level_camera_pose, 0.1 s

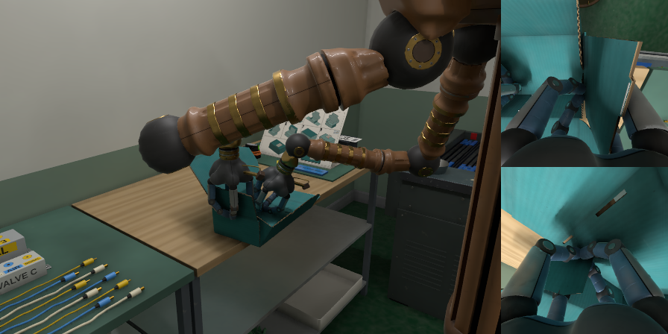R 30 624 1340, -42 88 21, -56 -7 -83, 4, tips 0 -20 172, 11 -11 168, -1 4 174, -10 -5 178. L -64 547 1144, 1 100 1, 18 1 -98, 11, tips 0 19 175, 11 1 172, -1 -12 172, -15 5 173. Base. Camera 642, 0 33 94, 100 1 0
R507656585458588521444493417004t500500500i500500500m500500500r500500500 L484637536501600501518501402011t500500500i500500500m500500500r500500500 B500500500

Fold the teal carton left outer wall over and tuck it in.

R507660584457588519445490417000t500510495i489511494m501476482r532505475 L484637536501600500517500401008t500500499i499500500m501500500r501499500
